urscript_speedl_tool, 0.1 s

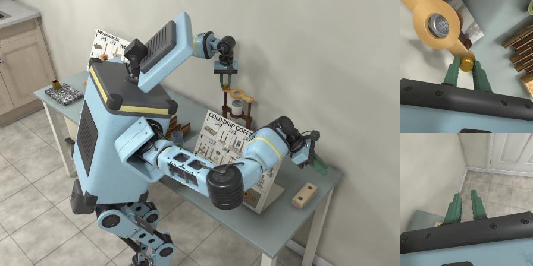R 393 856 894, 73 64 -25, -33 0 -95, 19. L 103 915 1566, 0 100 0, -100 0 5, 25. Base. Camera 1207, -2 61 79, 100 3 0

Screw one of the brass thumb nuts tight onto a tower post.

speedl(in_tool([0.000, 0.000, 0.000, 0.00, 0.00, 0.00]), a=5) # right
rq_move(211) # right
speedl(in_tool([0.000, 0.000, 0.000, 0.00, -0.01, 1.87]), a=5) # left
rq_move(211) # left
set_base([0.000, 0.000, 0.00])
